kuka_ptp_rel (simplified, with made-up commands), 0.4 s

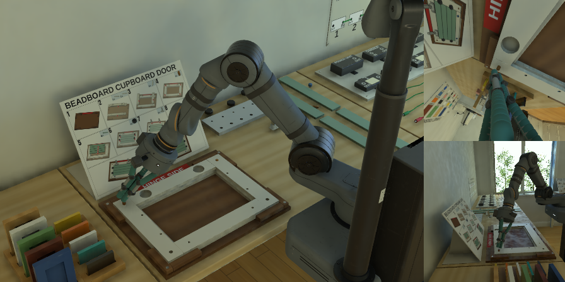R joints -11 -25 33 116 99 17 -37, 571 382 845, 29 52 -80, -40 -70 -59, 2. Torso joints 665. Base. Camera -552 945 1906, 64 -50 -58, -62 -79 0

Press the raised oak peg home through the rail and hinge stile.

PTP_REL {A1 -15.52, A2 20.03, A3 -0.33, A4 -6.35, A5 -52.55, A6 4.58, A7 46.23}
GRIP(0.4)
